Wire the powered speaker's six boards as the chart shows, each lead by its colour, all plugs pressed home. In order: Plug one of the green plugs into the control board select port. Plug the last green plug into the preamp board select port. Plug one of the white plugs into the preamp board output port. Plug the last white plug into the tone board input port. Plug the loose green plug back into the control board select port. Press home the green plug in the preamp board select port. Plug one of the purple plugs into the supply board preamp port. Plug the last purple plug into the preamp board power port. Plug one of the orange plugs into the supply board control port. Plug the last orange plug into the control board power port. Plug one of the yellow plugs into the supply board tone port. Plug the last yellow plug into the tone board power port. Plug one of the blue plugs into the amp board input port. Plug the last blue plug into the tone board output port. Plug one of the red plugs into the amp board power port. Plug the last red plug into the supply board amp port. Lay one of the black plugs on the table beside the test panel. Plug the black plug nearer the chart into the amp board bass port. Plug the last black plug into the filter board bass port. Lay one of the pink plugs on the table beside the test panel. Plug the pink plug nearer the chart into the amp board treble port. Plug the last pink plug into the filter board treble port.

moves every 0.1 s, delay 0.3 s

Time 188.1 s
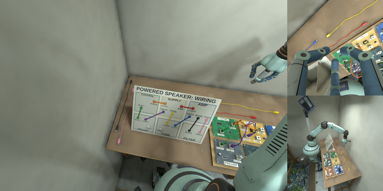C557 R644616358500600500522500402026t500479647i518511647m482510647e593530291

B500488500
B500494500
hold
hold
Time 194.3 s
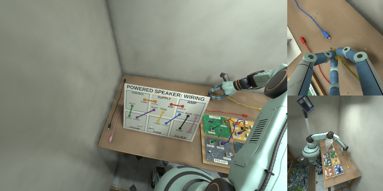C557 R612664372447582521584547527004t500494644i511504646m488504646e603558305

R475465527523474479500
R475465527521473479500i478493486
R475464526519472479500t500505497
R478466522517472480500
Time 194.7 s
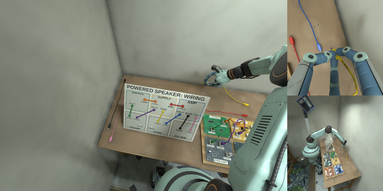C557 R601649385463586536573503568004t500494644i511504646m488504646e590541303

R488469513515472481500i478494487m522494487
R501472502514472482500
R516478488512473483500t500505498i478495487m522495487
R528482476511474484500
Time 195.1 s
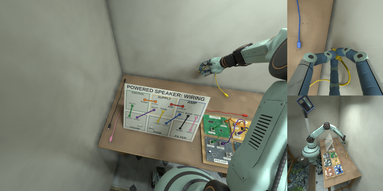C557 R593634394473585545534465587004t500494643i511504646m488504646e581532300

R536484469510475484500t500504498
R540486465509475484500m523495487
R543487462509475484500
R544486462509475484500
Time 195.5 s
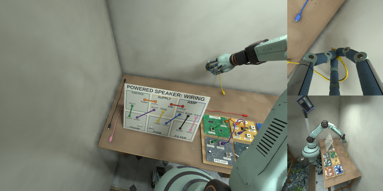C557 R604625385475583549487447584004t500495644i511504646m488504646e583525291

R544487462509475484500
R543488462509476484500t500503499i477495487m523496487
R540492461507479485500
R537497461506482487500
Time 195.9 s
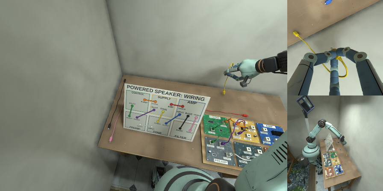C557 R623619368476582552445444563004t500494644i511504646m488504646e590520281

R533503460505487491500i477495486m524496486
R530509459504491494500t500502499
R527516457503496496500
R525521455502499498500
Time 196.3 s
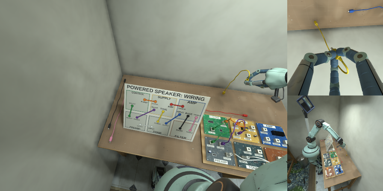C557 R639617351477581554422451539004t500494644i511505646m488504646e596519273

R523523455500499500500
R521524455499499502500t500501499i476495486
R517526455496498506500
R512527456493496509500t500501500
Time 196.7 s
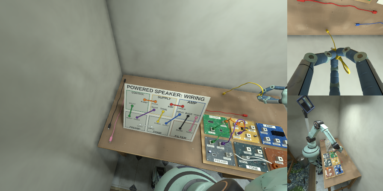C557 R651625332477579556419453534004t500494644i511505646m488505646e604521267

R506527459490495513500
R502528463488494515500t500501500
R500531470489494515500i476496485
R498534477490495513500
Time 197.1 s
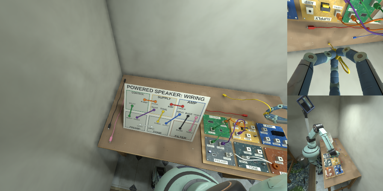C557 R656637312464580548424445534004t500494644i511504646m488504646e616529263

R499535485493496509500m525496486
R499532493496497505500
R499529497
R500524499
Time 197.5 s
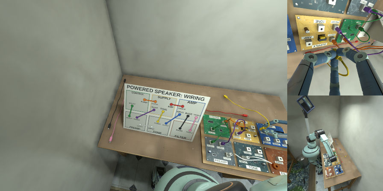C557 R655651301446577533432436537004t500494644i511505646m488505646e628544263

R500517500
R500511500
R500505500
hold
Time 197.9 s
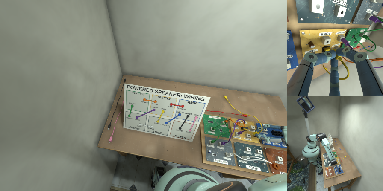C557 R655662300444576531433436537004t500494644i511505646m488505646e632551264

hold
hold
R499503501
R498506501500500501500
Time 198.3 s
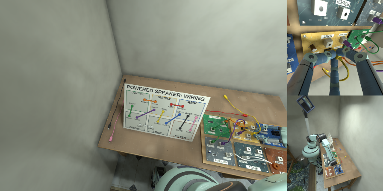C557 R655663300444577531433436537004t500494644i511505646m488505646e632552264

R499507500
R500507500
R500506500
R500505500
R500505500
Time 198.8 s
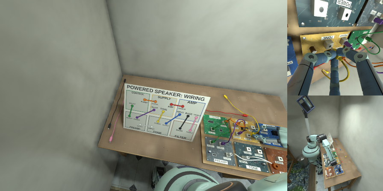C557 R654666300443576531434435537004t500494644i511505646m488505646e633554265

R500505501
hold
hold
R499502500i476495486
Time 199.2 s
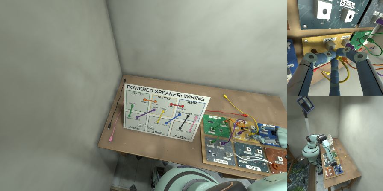C557 R655667300443576532433435537004t500495644i511505646m489505646e634556265

Rm525495485
Rt500502499i471492480m530492479
Rt500505497i467489476m533489475
R499503500t500506497i467489475m533490475
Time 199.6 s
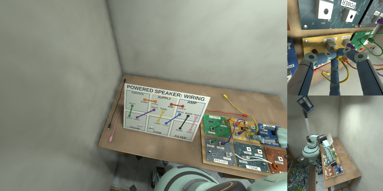C557 R655668300443576531433435537004t500495644i511505646m489505646e634556265

R499505500i468491477m532491477
R499506500t500504498i468491478
R499507501
R499508501500500500500
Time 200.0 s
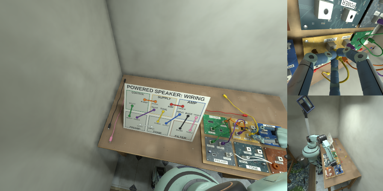C557 R655668300443576532433435537003t500496643i511505645m489505645e634556265

R499507501
R500507500t500503499i468491477
Rt500502499
hold
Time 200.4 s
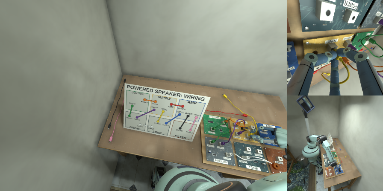C557 R655669300443576532434435537003t500496643i511506645m489505646e634557265

R499506501t500512491i473485481m526485481
hold
Rt500509495i479488487m521488487
R499502501t500501500i492497497m508497497
R499499501t500496502i500502500m500502500
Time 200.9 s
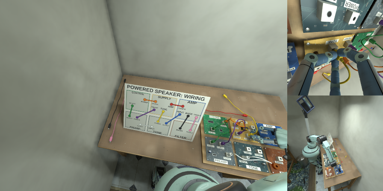C557 R655669300443576532434435537002t500498641i511506645m489505646e635557265

R499498501t500494502i502503500m498503500
R501496500t500493501i503504499m497504499
R504491498t500485503i507506500m493507500
R508486495t500487503i507506500
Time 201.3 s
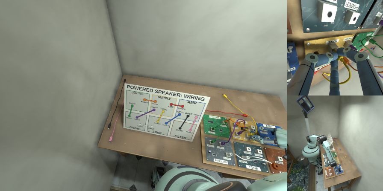C557 R655669300443576532433435537004t500497642i513506646m487505646e634557265

R512478493500500499500t500490503i504503501m496502501
R515470492499500498500i500500501m499500501
R516463492496501495500t500498501
R516460493493504494500
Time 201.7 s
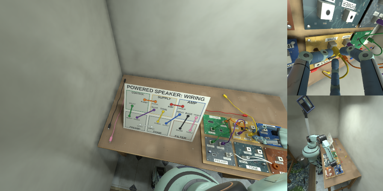C557 R657665299443576532433435537025t500482645i520512646m481511646e633554263

R512461499489509495500t500499500i499499500
R507465506486514497500
R502474512484521500500
R499482515483528503500
